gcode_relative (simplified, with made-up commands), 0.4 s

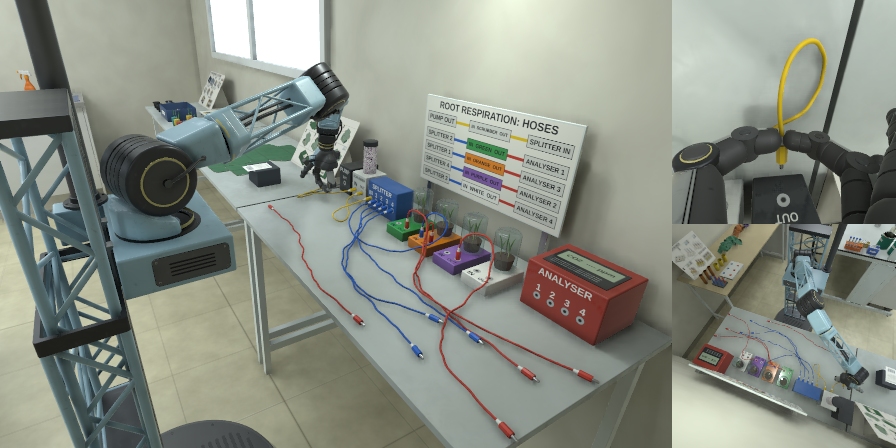R 752 585 47, 1 19 -98, -4 98 19, 1, tips 0 -15 159, 30 115 164, 0 9 161, -30 115 165. Base. Camera -23 -838 659, 46 78 -43, 86 -51 0

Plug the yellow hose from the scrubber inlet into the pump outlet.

G91 G1 X19.6 Y2.6 Z-5.9 A0.2 B-0.3 C1.2 S0.0
